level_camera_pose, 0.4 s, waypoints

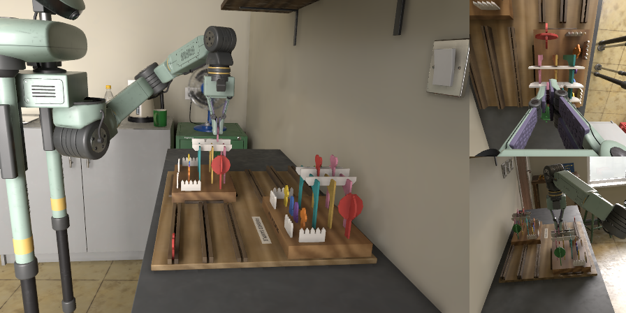R -42 198 1093, 0 100 0, -99 0 -11, 3. Base. Camera 386, 1 25 97, 100 -3 0
R489549523500600500401500489003 B500500500

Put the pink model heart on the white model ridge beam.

R489552523500600500401500489000
